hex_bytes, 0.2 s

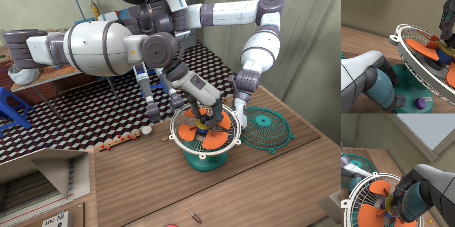R 53 429 368, 0 100 -1, 82 -1 -58, 22, tips 22 37 153, 33 80 155, 9 80 155. L 112 596 413, -78 60 -19, -34 -15 93, 19, tips 21 -30 153, 23 -85 154, 9 -54 93. Base. Camera 1454, -10 73 67, 99 13 0

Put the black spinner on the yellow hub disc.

7F88097F1800800800D327F378B81A80D84E81980985681A800800800800800800C01800800800800800800800800800800800800
